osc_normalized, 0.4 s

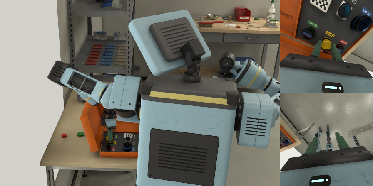R 354 -142 298, 0 0 -100, 1 -100 0, 58. L 285 401 63, 0 1 -100, -90 -43 0, 32. Base. Camera -1269 -51 1052, 89 17 -41, 20 -98 3

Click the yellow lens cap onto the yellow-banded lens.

[0.000, 0.000, 0.000, 0.000, 0.000, 0.000, -0.06, 0.001, 0.001, -0.017, 0.000, 0.000, 0.000, 0.55, 0.000, 0.000, 0.000]
